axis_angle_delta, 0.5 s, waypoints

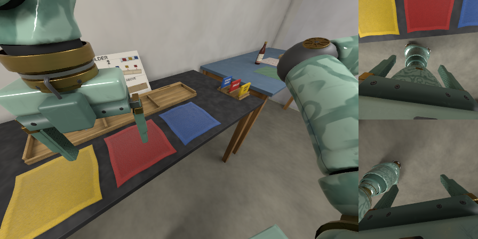R 175 -593 213, 0 0 -100, 0 -100 0, 110. L 345 52 283, 0 0 -100, 0 -100 0, 110. Base. Head -18 42. Camera 180 -26 458, 71 -23 -67, -31 -95 0

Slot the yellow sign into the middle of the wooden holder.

right position: 0.0 0.0 0.0
left position: 0.0 0.0 0.0
base: 6.1 -6.7 -3.1
